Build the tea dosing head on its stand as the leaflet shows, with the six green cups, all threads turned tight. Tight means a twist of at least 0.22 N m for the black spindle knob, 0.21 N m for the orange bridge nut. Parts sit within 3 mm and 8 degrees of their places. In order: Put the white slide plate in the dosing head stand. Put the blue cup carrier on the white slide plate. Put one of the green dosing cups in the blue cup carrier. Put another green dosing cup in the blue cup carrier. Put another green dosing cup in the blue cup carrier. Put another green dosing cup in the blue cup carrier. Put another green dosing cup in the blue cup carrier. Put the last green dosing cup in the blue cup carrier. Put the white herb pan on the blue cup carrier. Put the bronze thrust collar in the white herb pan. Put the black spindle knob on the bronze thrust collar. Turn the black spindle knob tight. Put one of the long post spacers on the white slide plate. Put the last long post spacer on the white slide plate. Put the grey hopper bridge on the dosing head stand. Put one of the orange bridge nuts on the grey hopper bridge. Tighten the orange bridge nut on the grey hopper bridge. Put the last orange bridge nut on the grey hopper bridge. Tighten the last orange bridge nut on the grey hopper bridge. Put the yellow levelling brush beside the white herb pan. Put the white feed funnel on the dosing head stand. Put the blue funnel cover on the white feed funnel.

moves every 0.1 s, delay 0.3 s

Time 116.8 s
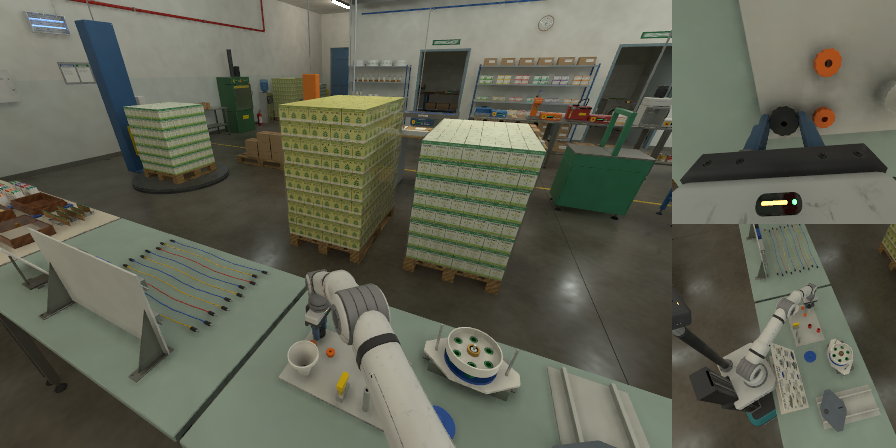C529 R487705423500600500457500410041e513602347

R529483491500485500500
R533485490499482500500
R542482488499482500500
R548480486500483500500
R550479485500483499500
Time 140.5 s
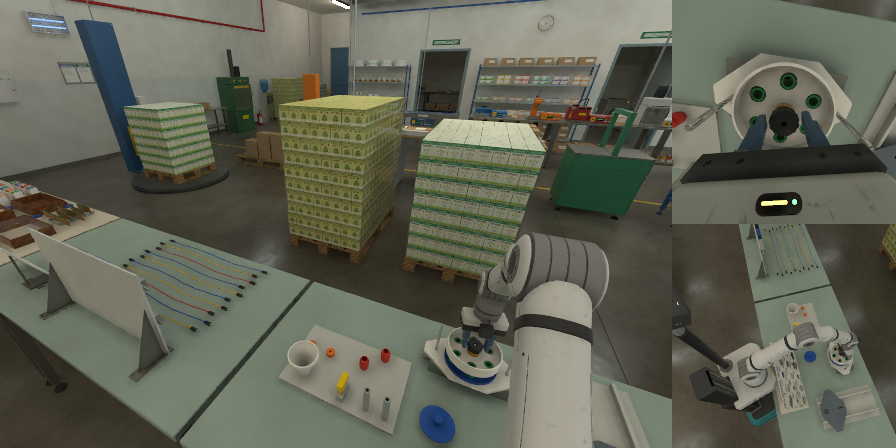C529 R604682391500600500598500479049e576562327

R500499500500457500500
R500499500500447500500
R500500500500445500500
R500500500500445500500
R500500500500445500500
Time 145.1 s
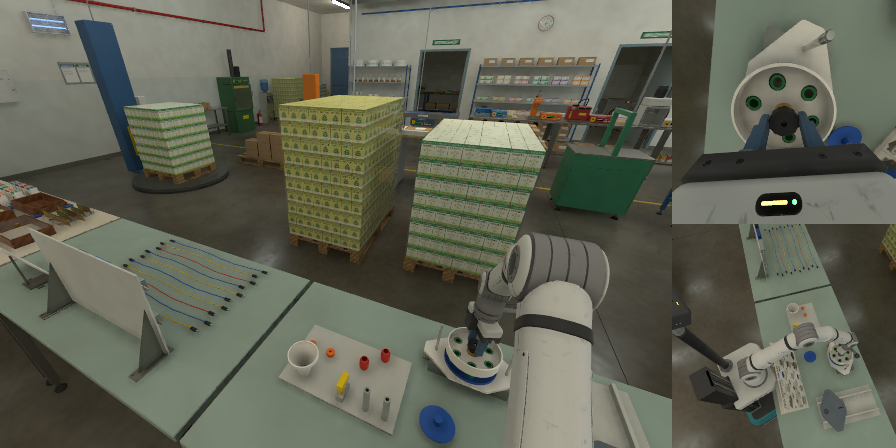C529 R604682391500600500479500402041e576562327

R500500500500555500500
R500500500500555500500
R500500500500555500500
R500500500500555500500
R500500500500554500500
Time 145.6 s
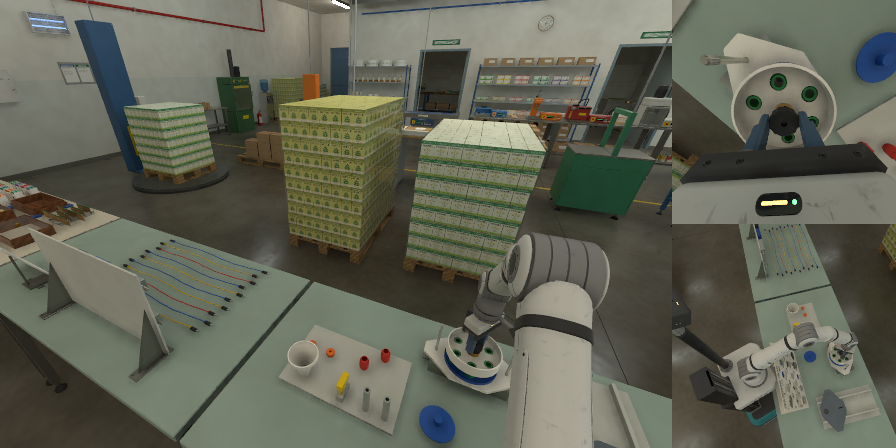C529 R604682391500600500405500467041e576562327

R500500500500554500500
R500500500500555500500
R500500500500555500500
R501500500500555500500
R501500500500555500500
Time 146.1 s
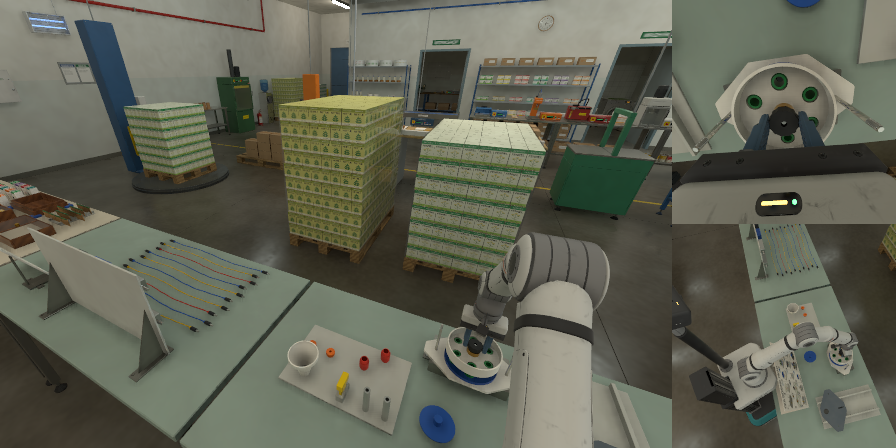C529 R604682391500600500423500564041e576562327

R501500500500555500500
R501500500500555500500
R501500500500554500500
R501500500500554500500
R501500500500555500500
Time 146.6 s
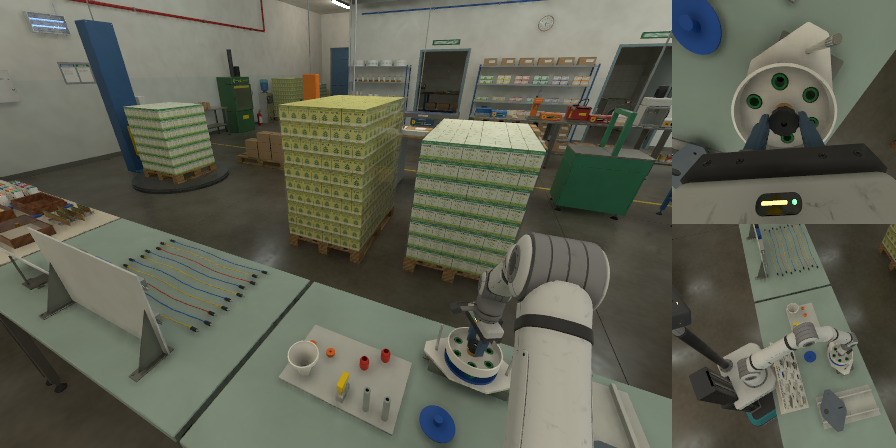C529 R604682391500600500515500599041e576562327

R501500499500555500500
R500500499500555500500
R500500499500555500500
R500500499500551500500
R500500499500532500500
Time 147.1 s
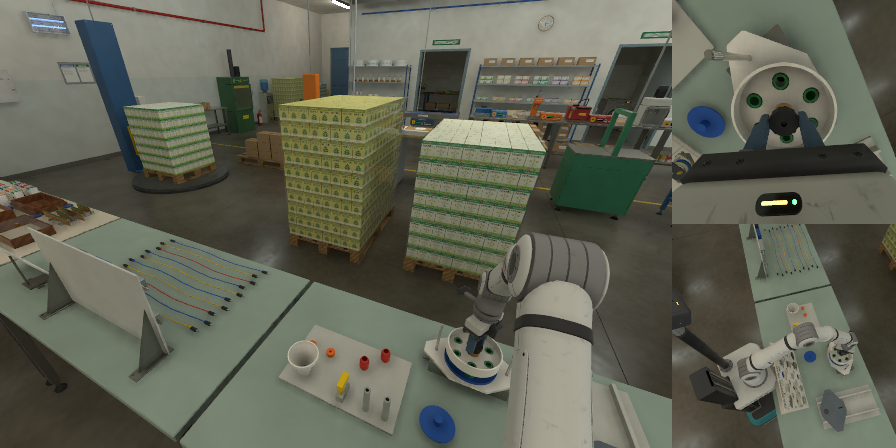C529 R604682391500600500592500538041e576562327

hold
hold
R500500499500500500500
R500500499500500500510
R500500499500500500507
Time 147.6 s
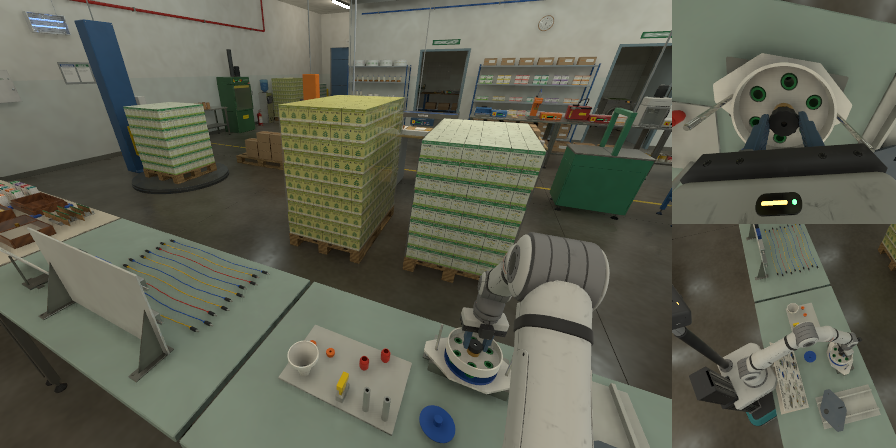C529 R604682391500600500598500480041e576562327

hold
hold
R500499500500496500500
R500499500500477500500
R500500500500457500500
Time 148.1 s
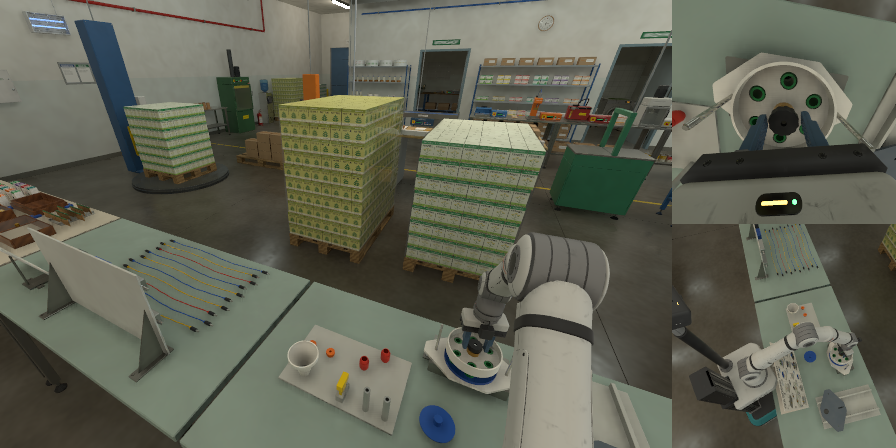C529 R604682391500600500598500480048e576562327

R500500500500447500500
R500500500500445500500
R500499500500445500500
R500500500500445500500
R500500500500445500500
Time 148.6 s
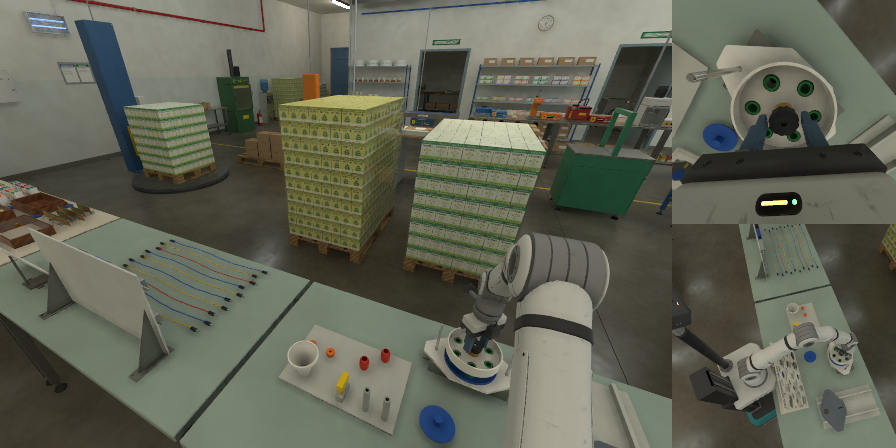C529 R604682391500600500586500552048e576562327

R500500500500445500500
R500499500500446500500
R500499500500446500500
R500500500500445500500
R500500500500445500500
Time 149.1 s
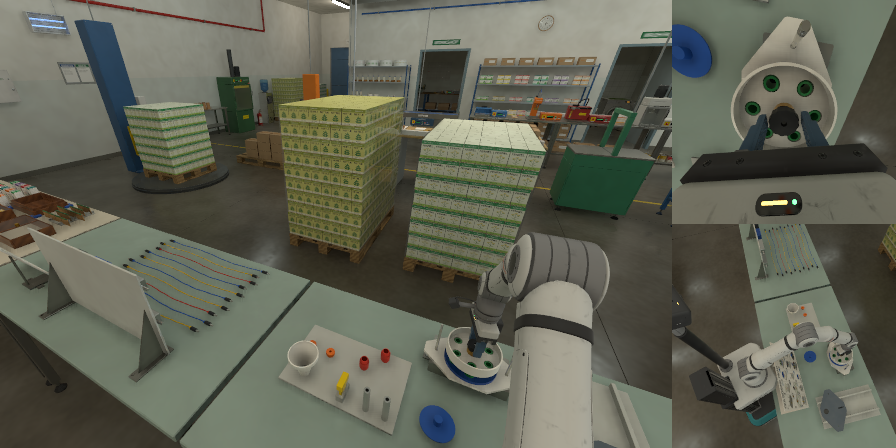C529 R604682391500600500500500600048e576562327

R500500500500445500500
R500500499500445500500
R500500499500446500500
R500499500500446499500
R500499500500445499500
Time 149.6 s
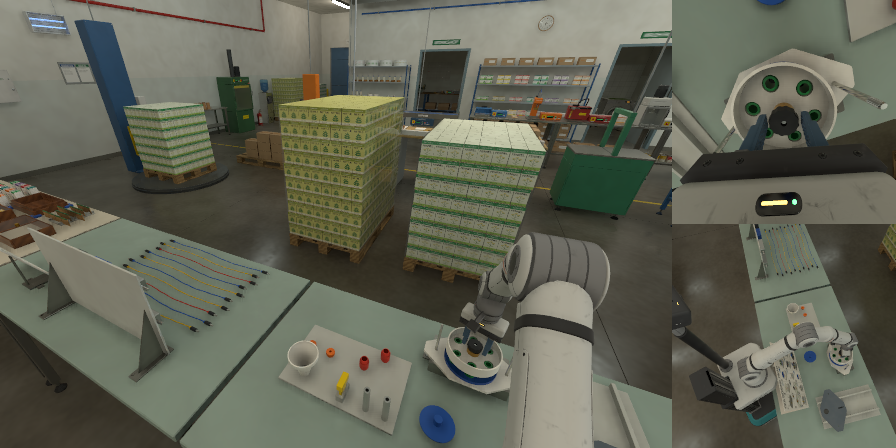C529 R604682391500600500414500551048e576562327

R500500500500445500500
R500500500500445500500
R500500500500445500500
R500500500500445500500
R500500500500446500500
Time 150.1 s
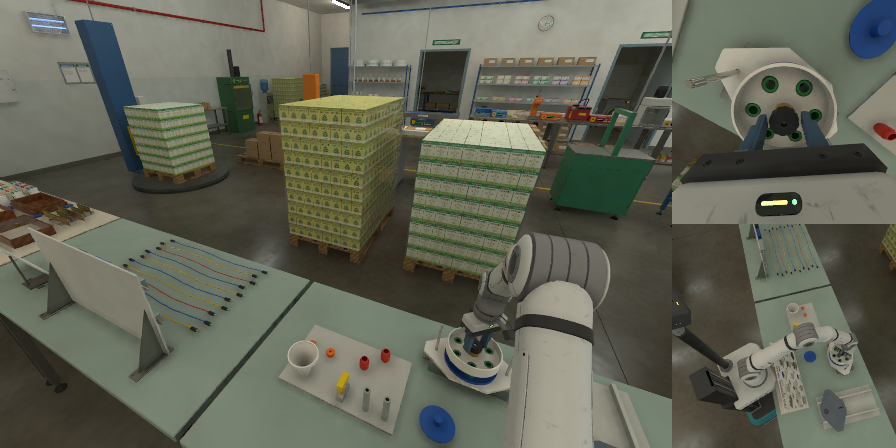C529 R604682391500600500407500463048e576562327

R500500499500446499500
R500499499500445499500
R500499500500445500500
R500500500500445500500
R500500500500445500500
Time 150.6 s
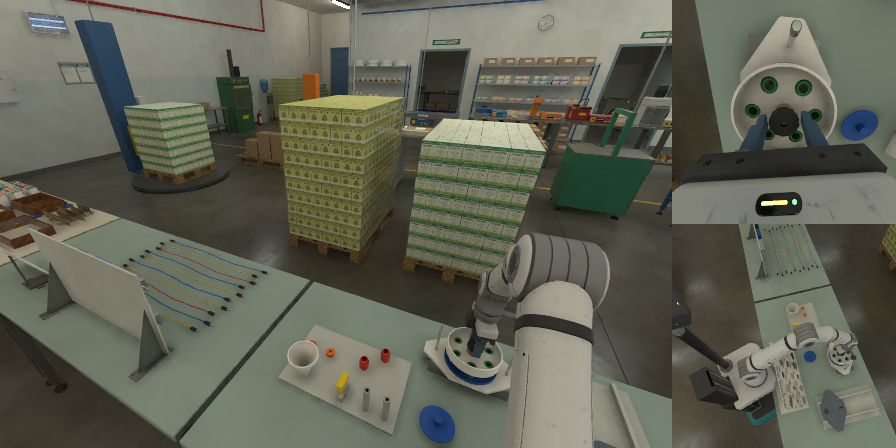C529 R604682391500600500494500400048e576562327

R500500500500449500500
R500500500500468500500
hold
hold
R500499500500500500460
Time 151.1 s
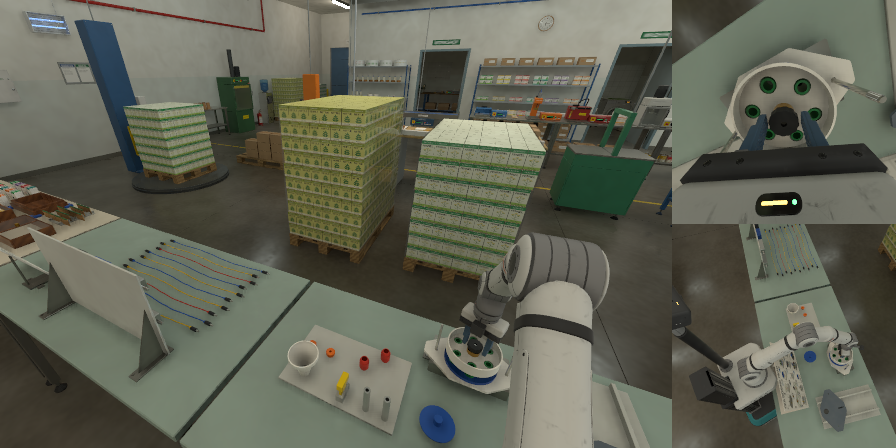C529 R604682391500600500574500433048e576562328

R500499500500500500460
R500500499500500500460
R500500499500500500490
R500500499500504500490
R500500499500523500490
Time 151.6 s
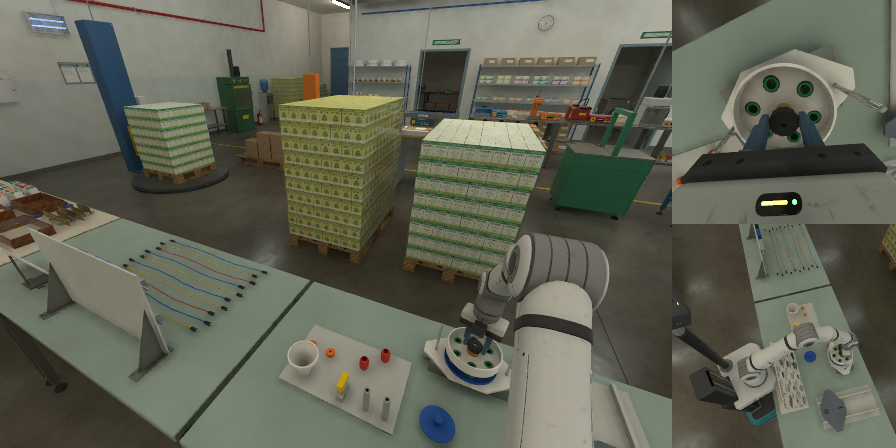C529 R604682391500600500575500434040e576562327

R500500499500543500500
R500500499500552500500
R500500499500553500500
R500500500500554500500
R500500500500554500500
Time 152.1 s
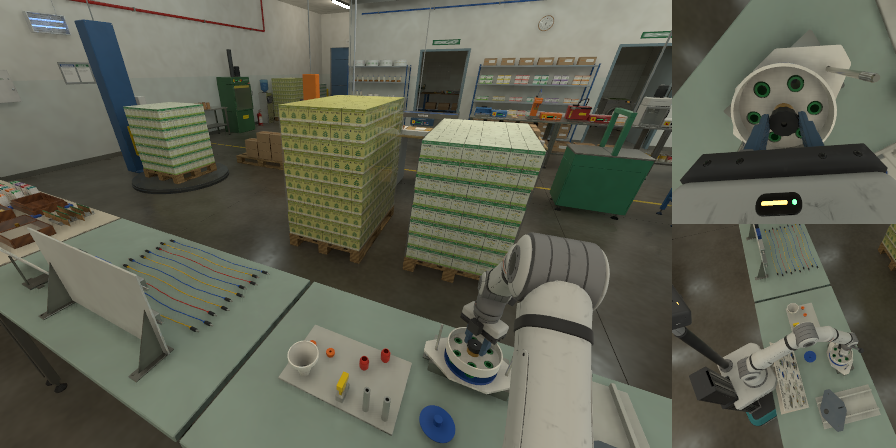C529 R604682391500600500531500405040e576562327

R500500500500554500500
R500500500500554500500
R500500500500553500500
R500500500500553500500
R500500500500554500500
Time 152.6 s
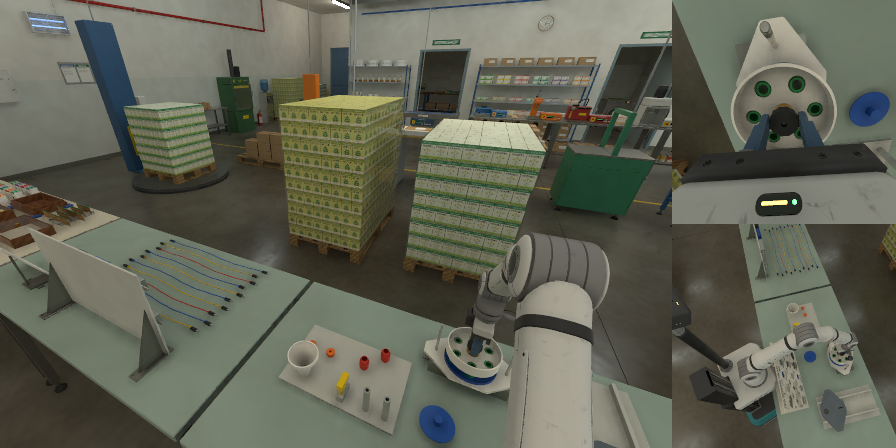C529 R604682391500600500444500417040e576562328

R500500500500554500500
R500500500500554500500
R500500500500551500500
R500500500500533500500
hold
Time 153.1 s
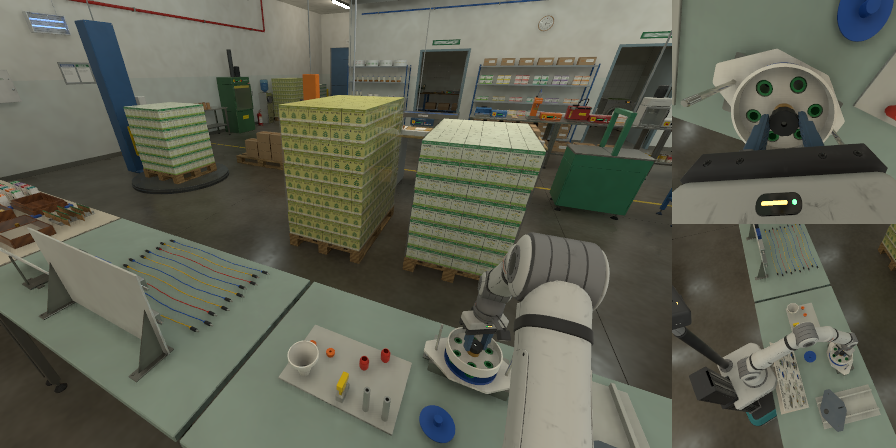C529 R604682391500600500401500511040e576562328

R500500500500505500500
hold
hold
R500500500500503500510
R500500500500503500508
hold
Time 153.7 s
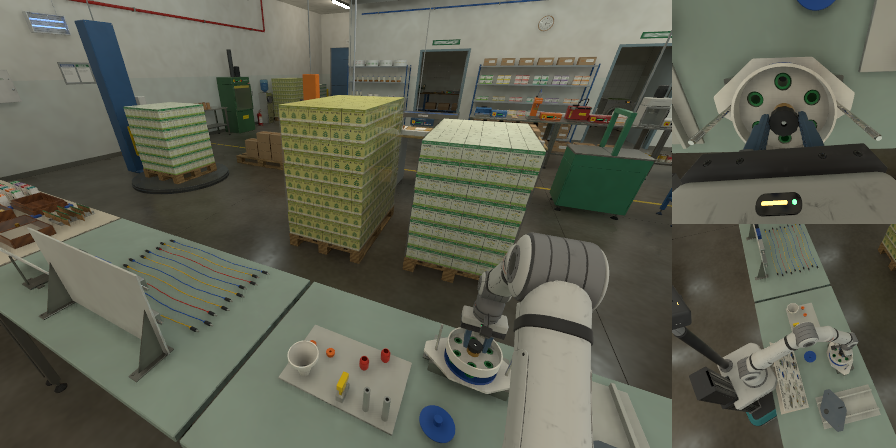C529 R604682391500600500407500537040e576562328

hold
hold
hold
R500493500
R497484498
R487475493
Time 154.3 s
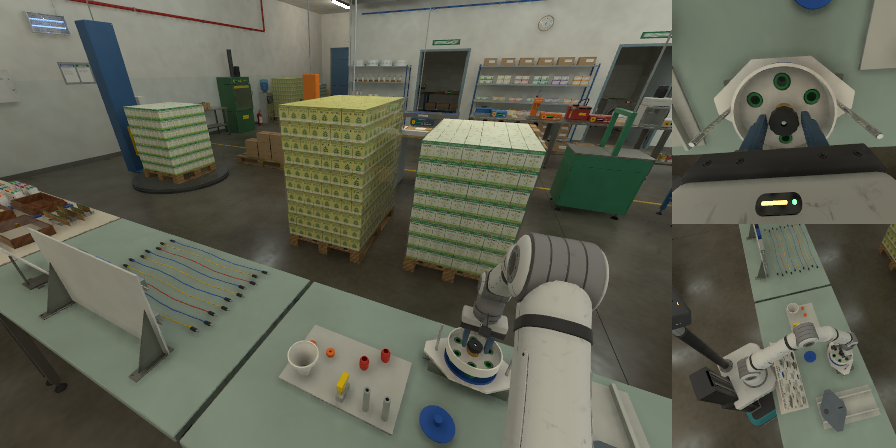C529 R604682391500600500408500540048e576562328

R477471488500499500482
R476478488500493500500
R479490489500486500500
R482498491500482500500
R483500492500481500500
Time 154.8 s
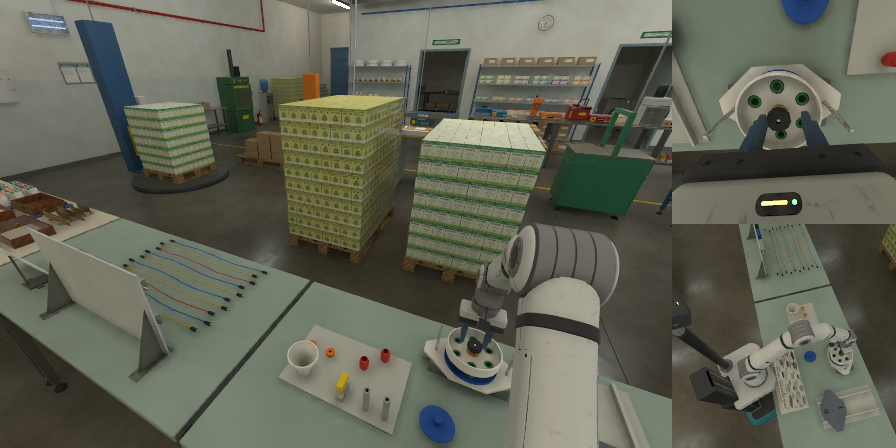C529 R599673388500600500408500539048e572555323

R481501490500481500500
R478502489500481500500
R474503487499481500500
R471505485499481500500
R470505484500481501500
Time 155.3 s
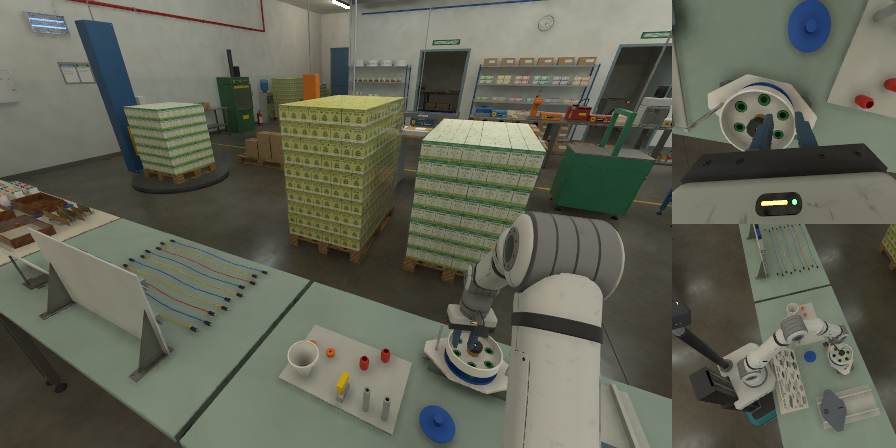C529 R588671383501600500400500509030e566549319

R469505484500481501500
R469505484500481500500
R469505485500481500500
R470505485500481500500
R470505485500481500500
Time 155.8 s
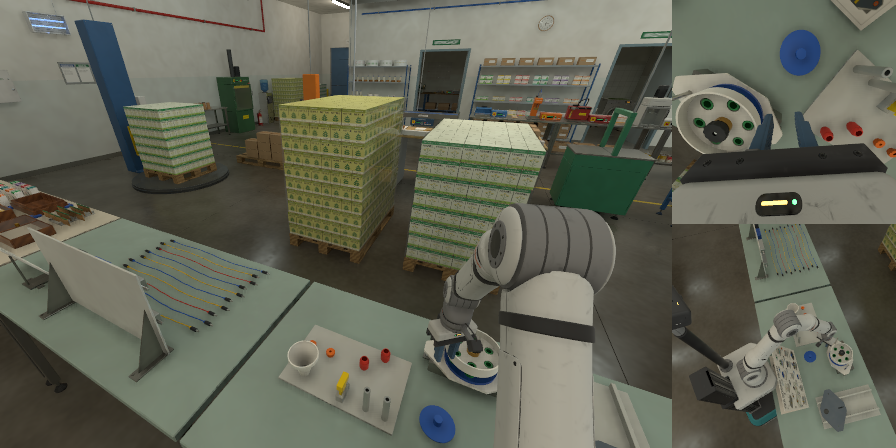C529 R573673375500600500404500473030e559545316

R469505484500481500500
R469505484500481501500
R470505484500481501500
R471505485499481500500
R472505486499481500500
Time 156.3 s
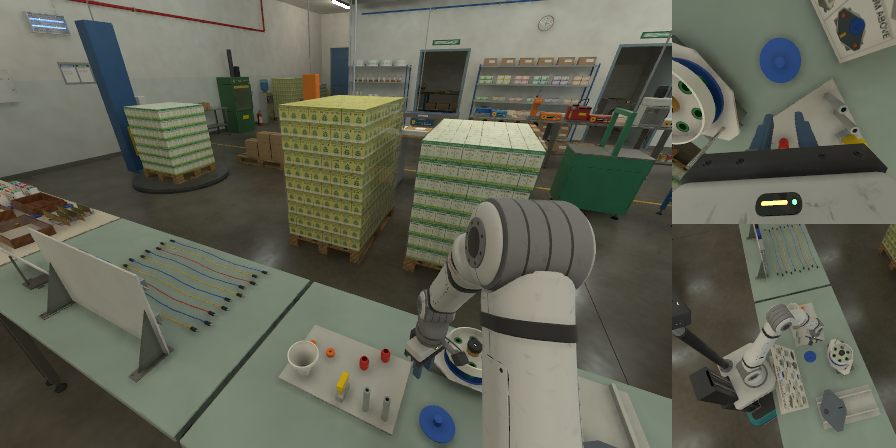C529 R555676365501600500422501437030e549541313

R475505488500481500500
R479505489500483500500
R482506490500487501500
R486509493500493501500
R490510495
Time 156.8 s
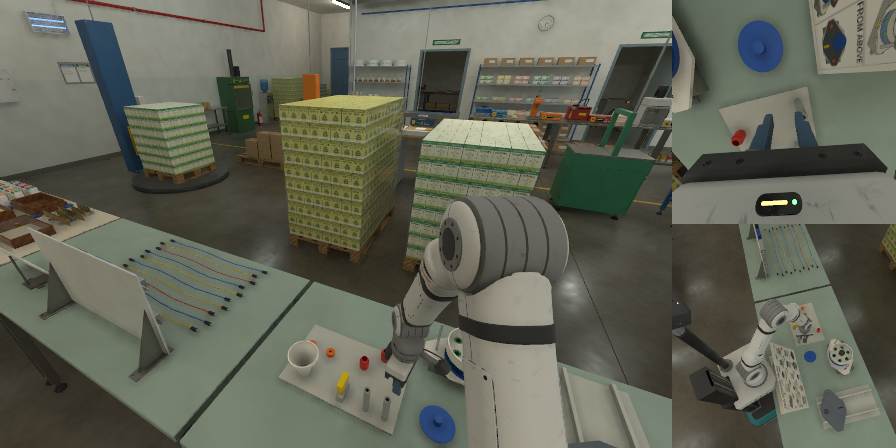C529 R541679358501600500446500416030e543541312

R495507497
hold
hold
hold
hold
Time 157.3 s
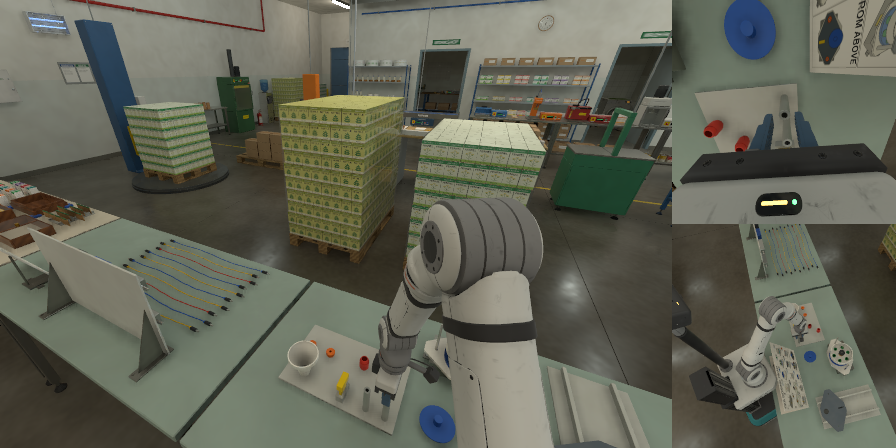C529 R534683355500600500457500410030e539542313

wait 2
R500507500
R500515500
R500522500
R500524500
R500520500
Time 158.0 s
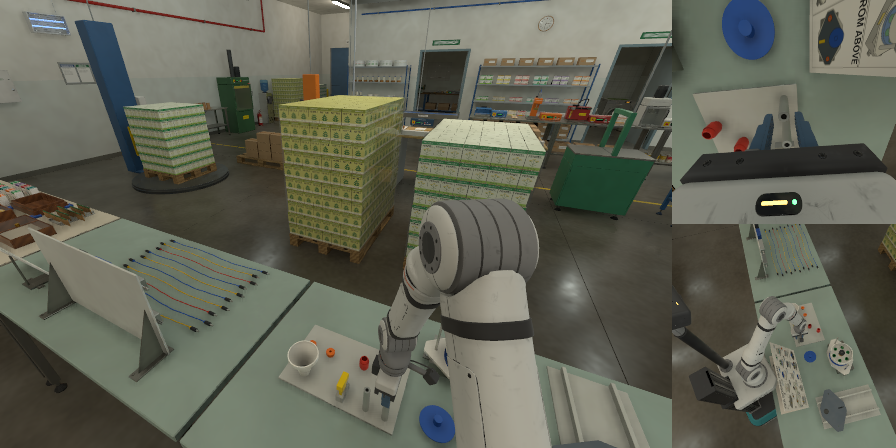C529 R534685355500600500457500410030e539543314

R500513500
R500506500
hold
hold
R500499500500500500470
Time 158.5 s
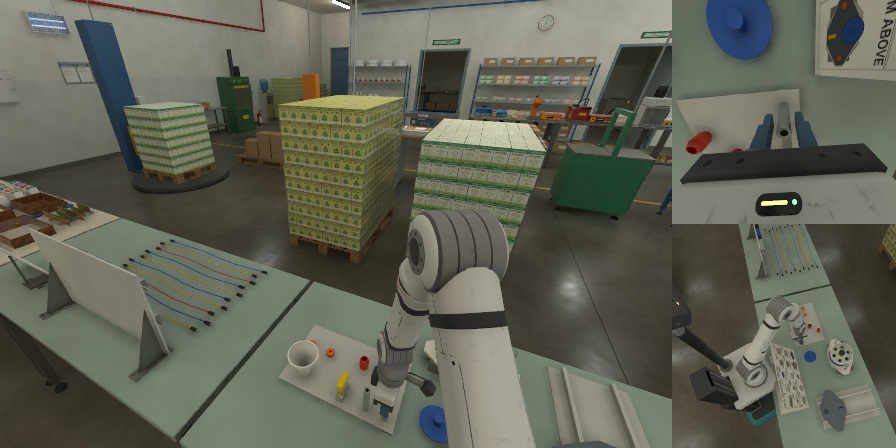C529 R534695355500600500457500410030e538550323

hold
hold
hold
hold
hold
hold
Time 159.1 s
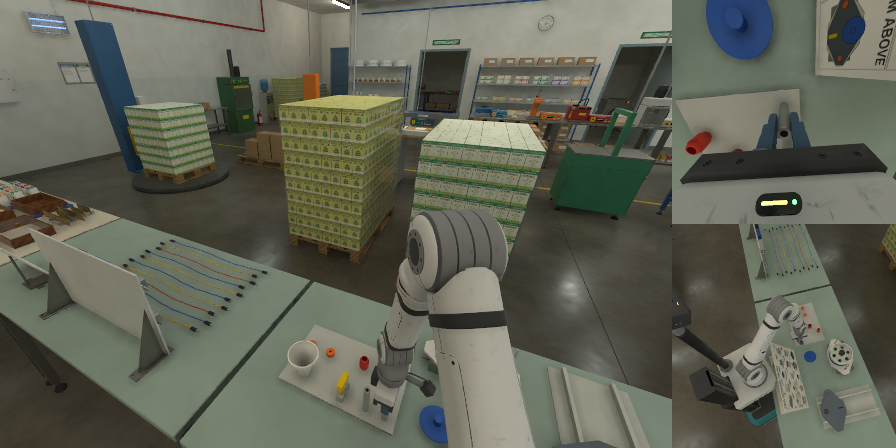C529 R534695355500600500457500410017e538550323

hold
R500493500
R500485500
R502476501
R507470506
R518468516
R528469527
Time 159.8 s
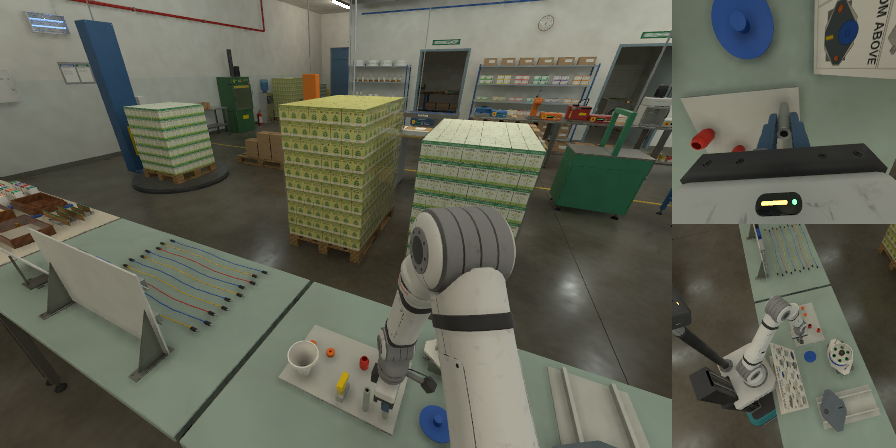C529 R535689355500600500457500410017e538546318

R533472533
R535473534
R535473534
R535473534
R535474534
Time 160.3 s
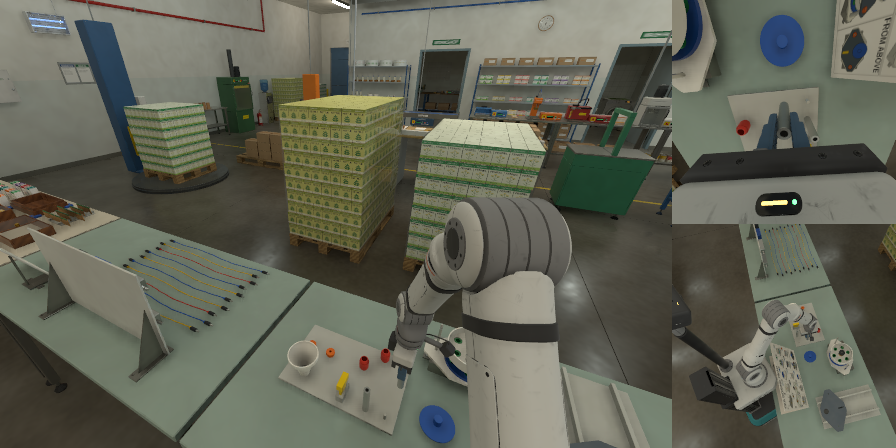C529 R547675367499600500457499410017e545541313

R535474534
R535474533
R534474533
R533475532
R530479529
